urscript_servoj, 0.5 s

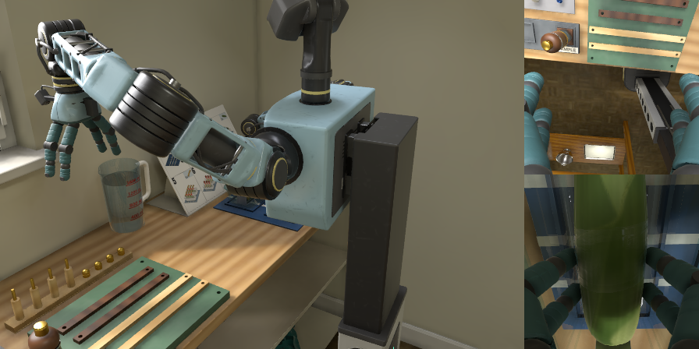R joints 62 70 -85 80 -96 66 15, 457 -461 56, 0 0 -100, -100 7 0, 53, tips 18 -35 130, 19 35 131, -19 35 131, -19 -34 131. L joints -4 125 26 104 129 -99 117, 385 339 465, 0 0 -100, 0 -100 0, 112, tips 19 66 131, 19 -66 131, -19 -66 131, -19 66 131. Torso joints 828. Base. Camera -322 969 824, 42 -81 -41, -89 -46 -2
servoj([1.0738, 1.2257, -1.4878, 1.3993, -1.6781, 1.1592, 0.2634]) # right
rq_move(134) # right
set_thumb([0.018, -0.035, 0.130]) # right
set_index([0.019, 0.035, 0.131]) # right
set_middle([-0.019, 0.035, 0.131]) # right
set_ring([-0.019, -0.034, 0.131]) # right
servoj([-0.0644, 2.1784, 0.4591, 1.8145, 2.2588, -1.7293, 2.0377]) # left
rq_move(0) # left
set_thumb([0.019, 0.066, 0.131]) # left
set_index([0.019, -0.066, 0.131]) # left
set_middle([-0.019, -0.066, 0.131]) # left
set_ring([-0.019, 0.066, 0.131]) # left
set_torso([0.828])
set_base([0.000, 0.000, 0.0000])

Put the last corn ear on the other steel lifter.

servoj([1.0740, 1.2233, -1.4876, 1.3966, -1.6799, 1.1602, 0.2636]) # right
rq_move(117) # right
set_thumb([0.018, -0.038, 0.131]) # right
set_index([0.019, 0.038, 0.131]) # right
set_middle([-0.019, 0.039, 0.131]) # right
set_ring([-0.019, -0.038, 0.131]) # right
servoj([-0.0660, 2.1792, 0.4593, 1.8134, 2.2589, -1.7288, 2.0371]) # left
set_base([0.000, 0.000, -0.0001])
